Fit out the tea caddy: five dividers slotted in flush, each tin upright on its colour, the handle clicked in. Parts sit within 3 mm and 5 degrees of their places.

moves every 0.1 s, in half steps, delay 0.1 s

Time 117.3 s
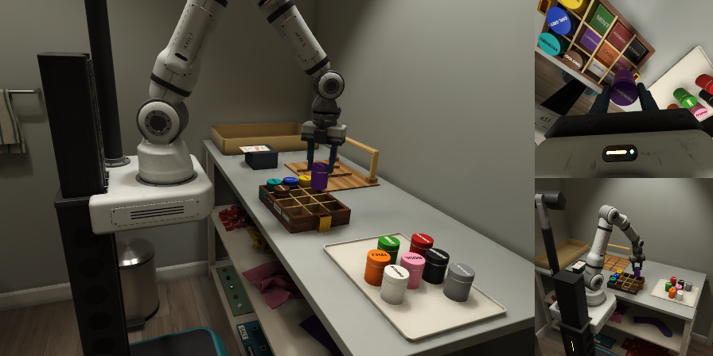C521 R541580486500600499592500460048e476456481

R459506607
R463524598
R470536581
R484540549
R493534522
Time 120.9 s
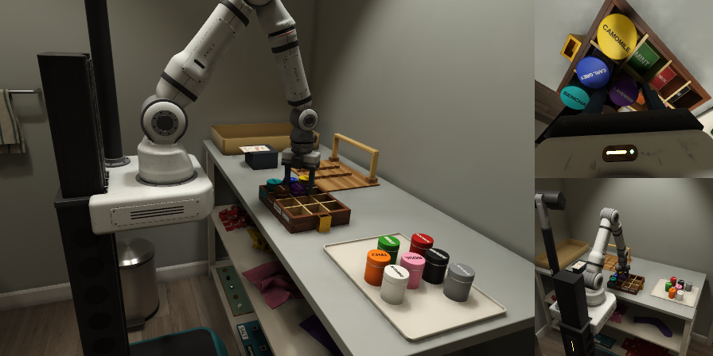C521 R531608512500600500592500460064e492466499

R518436466
R535436437
R550452415
R557472405
R559488402
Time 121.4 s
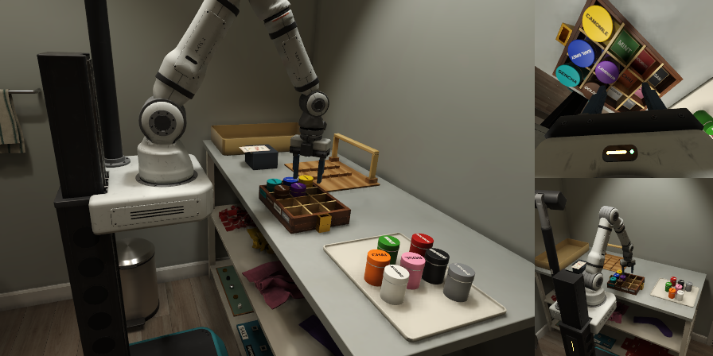C521 R538594501500600500592500460064e484460490

R560494400
R560498400
R560500400
R561500399
R561500399
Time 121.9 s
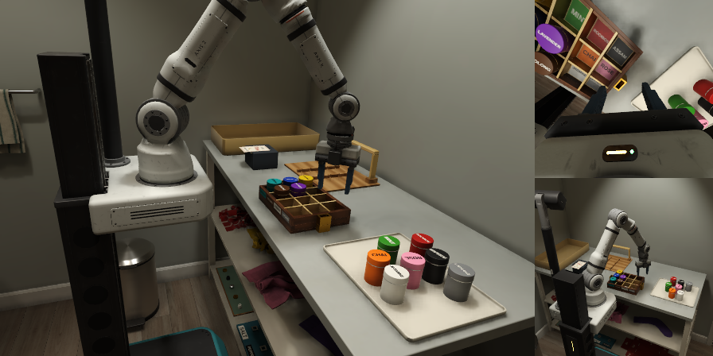C521 R553593475500600500592500460064e492464477

R558502399
R558502399
R560504400
R559510402
R553524410
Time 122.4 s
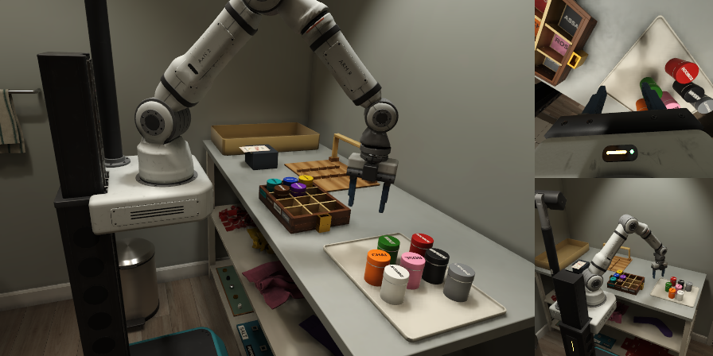C521 R569593449500600500592501461064e501473464

R545534426
R529536454
R512532479
R502518494
hold
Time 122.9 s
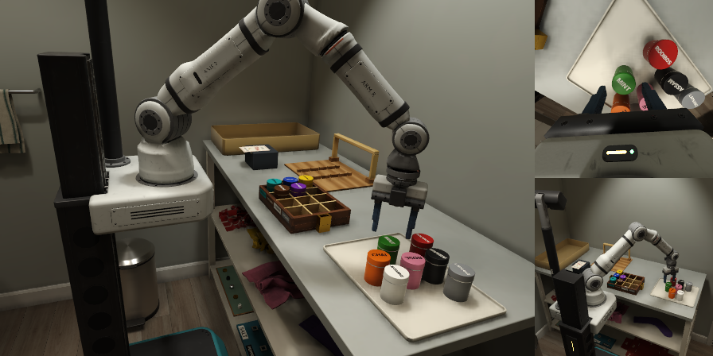C521 R579601433499600500592501460064e509484455

hold
hold
hold
R501516503
R499530504
R499538504
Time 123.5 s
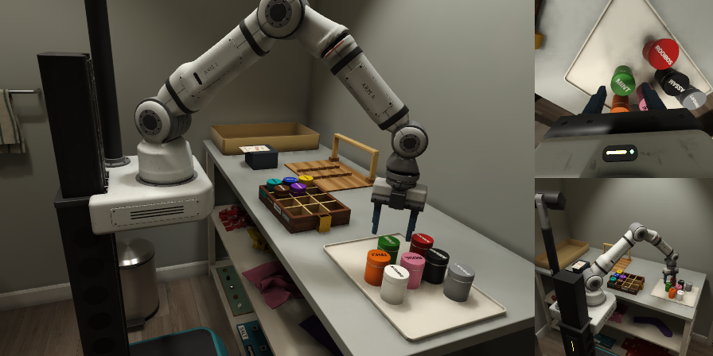C521 R579602433500600500592500460064e510485455

R499532502500500500479
R497520501
R498510499
hold
R500500500
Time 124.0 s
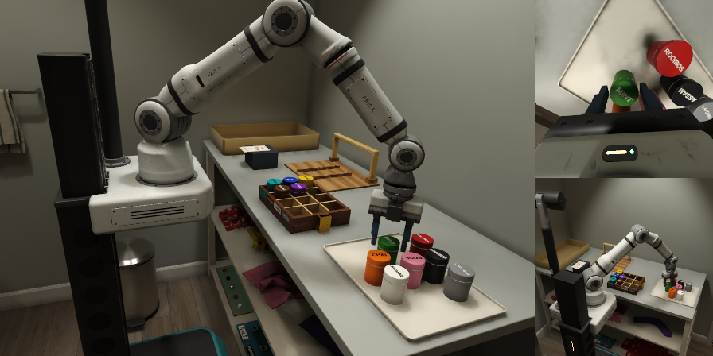C521 R579609434500600500592500460052e513488455

hold
hold
R500500500
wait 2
R498476503
R495450511
R488424533
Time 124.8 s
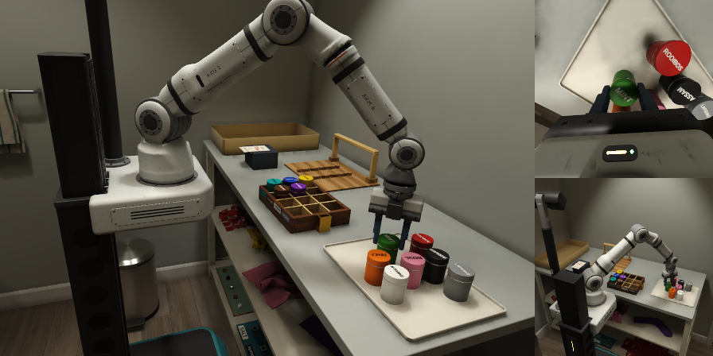C521 R579606434500600500592500460048e512488455

R478416555
R470422576
R463438591
R460456599
R460466603
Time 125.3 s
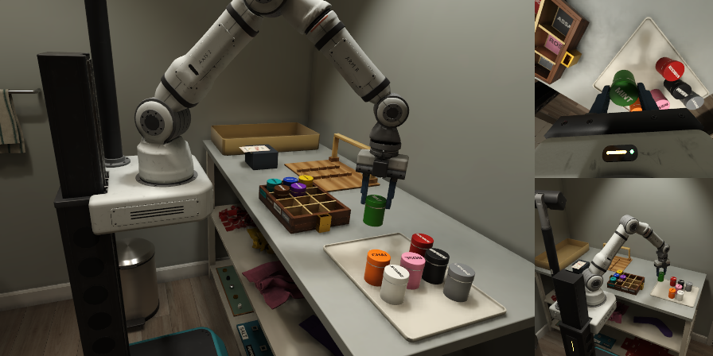C521 R571588452500600500592500460048e501473465

R457476606
R456482608
R456488608
R456490608
R456494608
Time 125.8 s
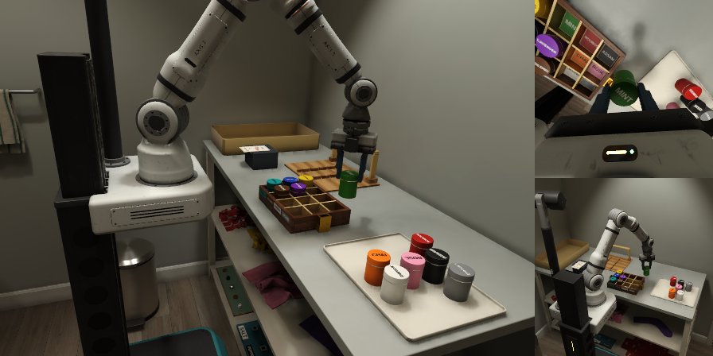C521 R560583479500600499592500460048e491464478

R456496608
R456500608
R457504606
R460514599
R466522586
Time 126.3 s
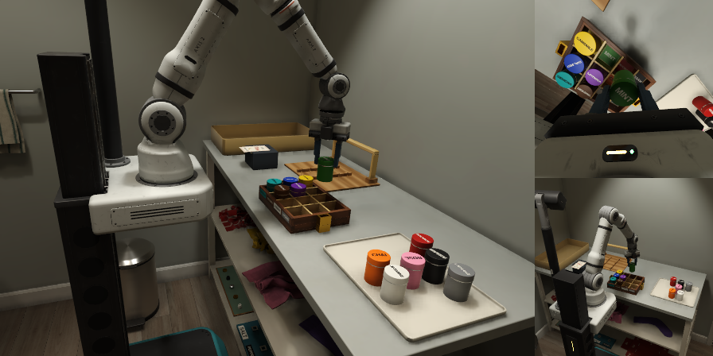C521 R548583507500600499592500460048e484460490

R479526556
R489526527
R497518508
R499506502
hold
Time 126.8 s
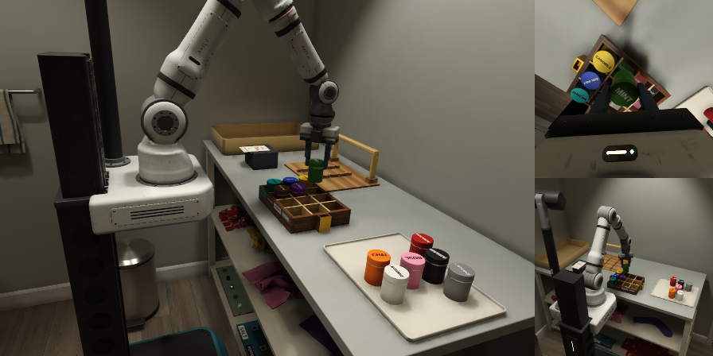C521 R544589518499600500592500460048e485462497

hold
hold
R500514500
R500528500
R500536500
R501532498
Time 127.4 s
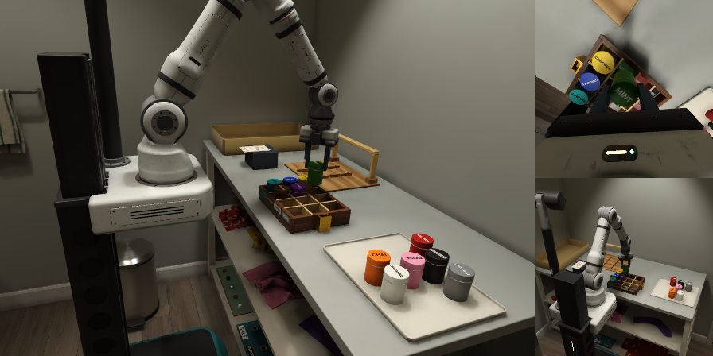C521 R544592518500600500592500460048e487463497

R498528499
R500524500501498498500
R500526500
R500532500500500500500
R500536500
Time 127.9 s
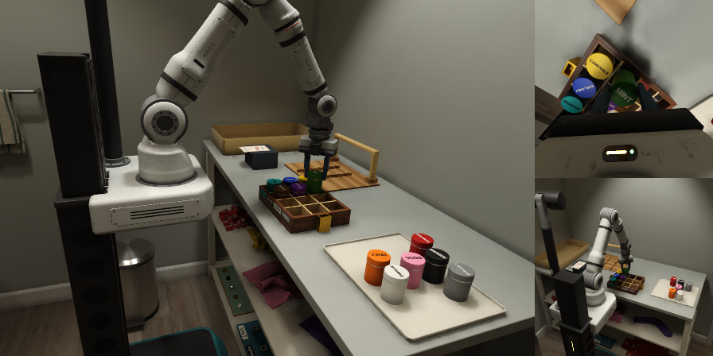C521 R545599517500600500592500461048e492466499

R500536500
R500530500
R498522499
R500512500
hold
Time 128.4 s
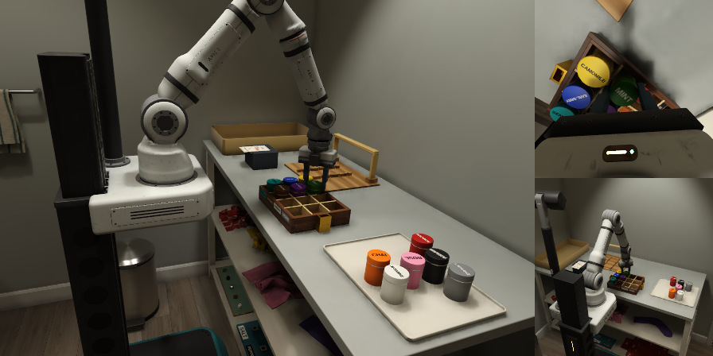C521 R545608517500600500592500461048e497471501

hold
R498500499500500500516
hold
hold
R500500500
hold
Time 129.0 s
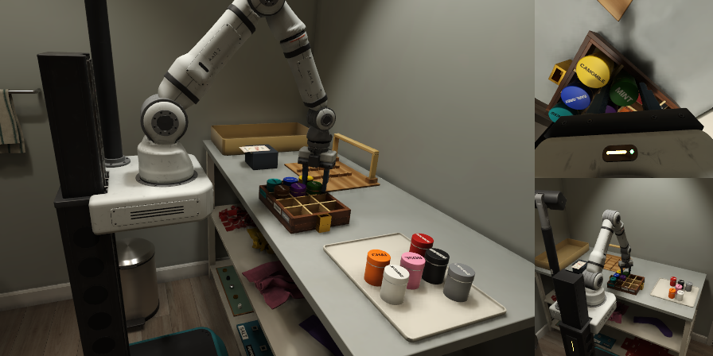C521 R544608517500600500592500461059e497471501

hold
hold
hold
R500476500
R502452494
R506438466
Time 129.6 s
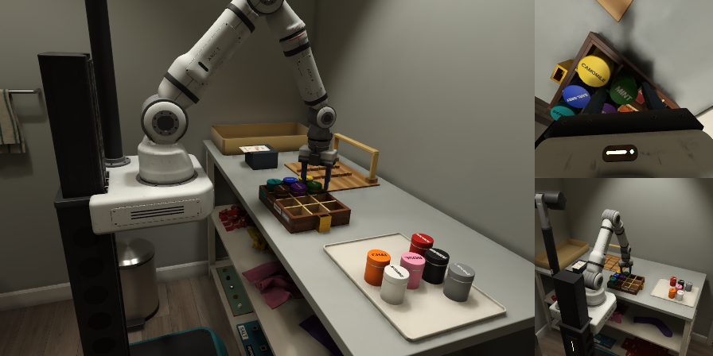C521 R545605517500600500592500461064e496470500

R515442431
R523462405
R527482393
R526496387
R527498385
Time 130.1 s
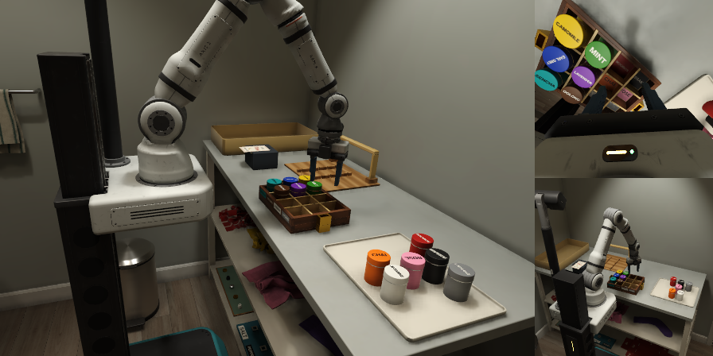C521 R550595497500600500592500461064e491464489

R527500385
R527500385
R527500385
R528500386
R528500386
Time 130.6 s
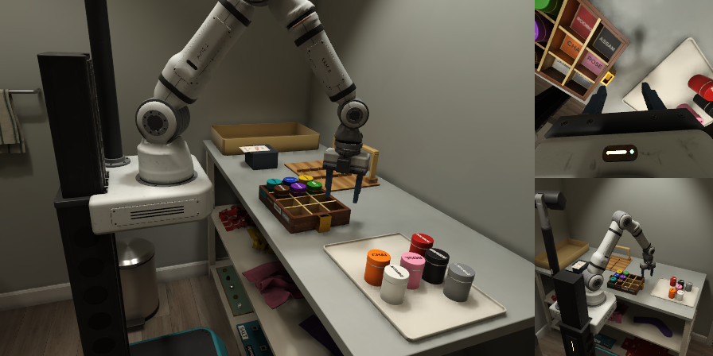C521 R557595467500600501592500461064e495467474

R527500385
R527500385
R527500385
R528500386
R528500386
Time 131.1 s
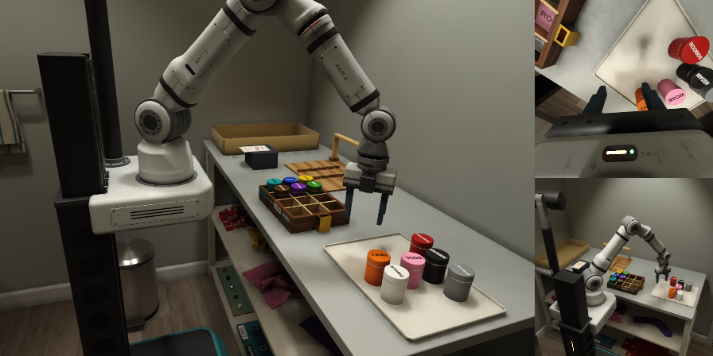C521 R564595437500600501592500461064e499472460

R527502388
R527504388
R524514396
R520522410
R513528441
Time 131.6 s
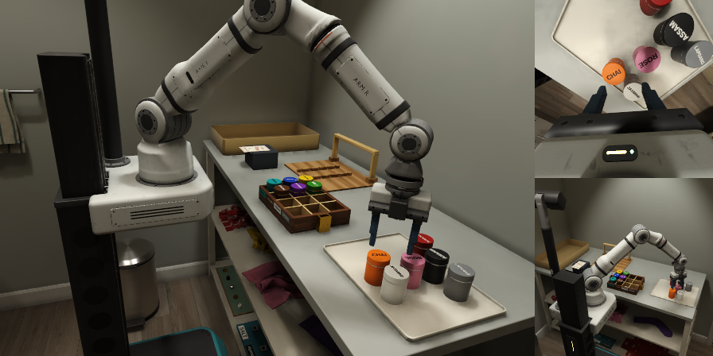C521 R571597409500600501592501461064e503483445

R506526473
R503516492
hold
R500500500
hold
hold
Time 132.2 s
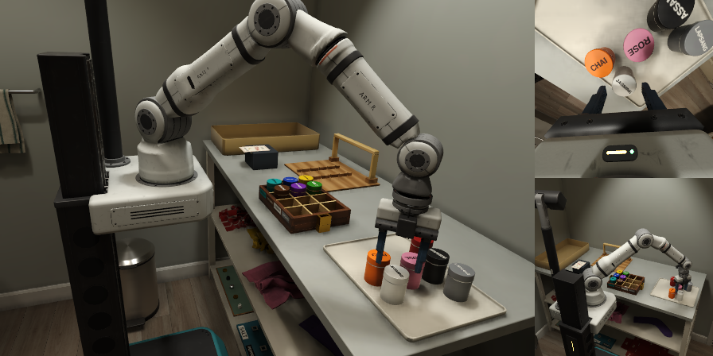C521 R572601403500600500592500461064e506489440

R500512500
R499526497
R499534497
R499532497500500500480
R500520500
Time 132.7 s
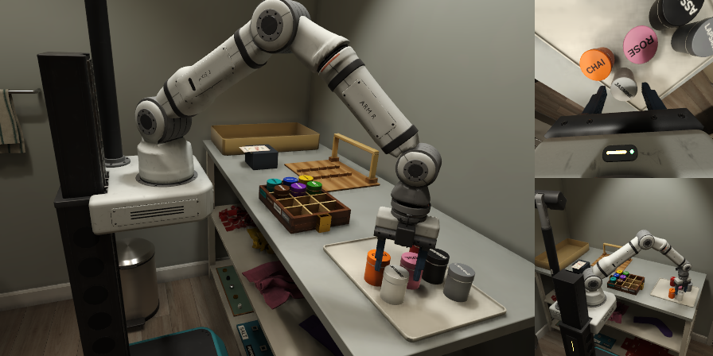C521 R572607402500600500592500461064e507491439

R500510500
R500504500
hold
hold
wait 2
R500476500
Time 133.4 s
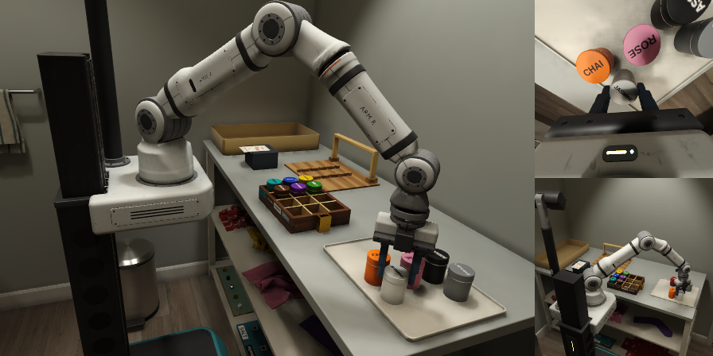C521 R572609402500600500592500461048e508493438

R500448500
R499412502
R496394507
R484396530
R468412558
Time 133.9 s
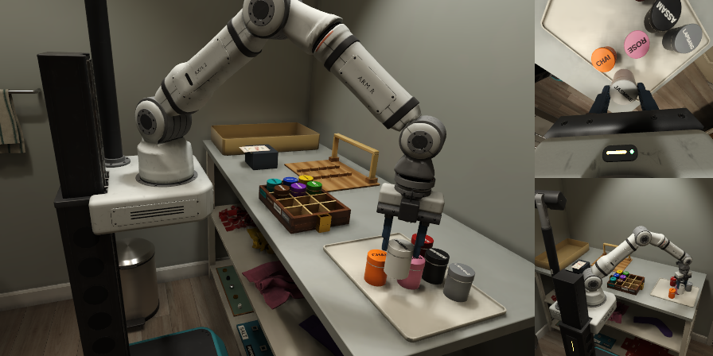C521 R572590403500600500592500461048e503485441

R456436584
R448458595
R446476601
R445486603
R442492603
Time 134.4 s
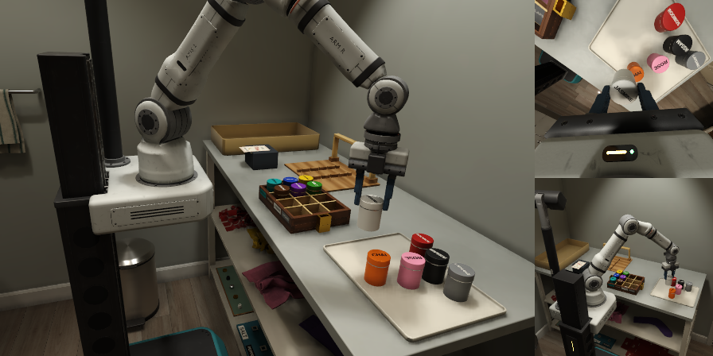C521 R560578426500600500592500461048e490467455

R441496605
R444498605
R444500605
R444500605
R442500603
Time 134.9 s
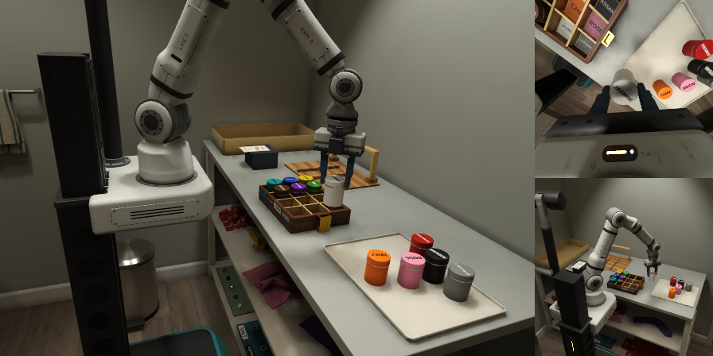C521 R545577453500600500592500461048e478457468

R444500605
R445502603
R445508603
R446516601
R451532590
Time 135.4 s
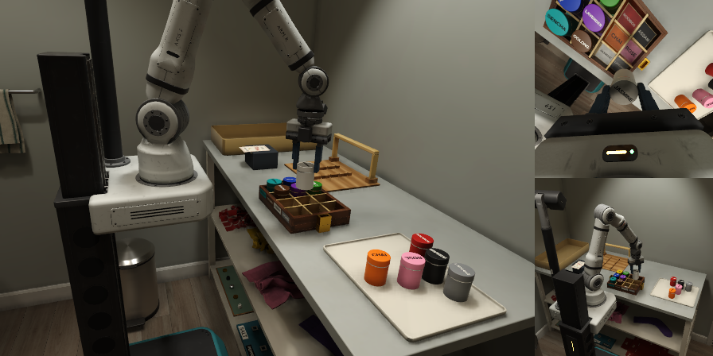C521 R530579480500600499592500461048e467452479

R461544572
R477546545
R491536520
R499520504
hold
